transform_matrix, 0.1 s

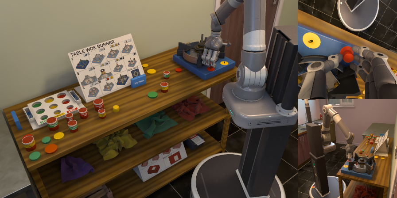R 124 -424 98, 7 10 -99, 65 75 13, 31, tips 0 -26 175, 30 21 177, 0 28 178, -30 20 177. Base. Camera 619 1108 1010, -5 -80 -60, -100 9 -4
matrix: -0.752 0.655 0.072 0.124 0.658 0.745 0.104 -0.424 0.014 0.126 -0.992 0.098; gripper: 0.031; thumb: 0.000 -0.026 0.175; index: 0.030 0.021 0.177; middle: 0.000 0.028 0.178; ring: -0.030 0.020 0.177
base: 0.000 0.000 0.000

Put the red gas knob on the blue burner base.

matrix: -0.753 0.654 0.074 0.124 0.658 0.746 0.104 -0.424 0.012 0.127 -0.992 0.092; gripper: 0.016; thumb: 0.000 -0.021 0.174; middle: 0.000 0.019 0.176
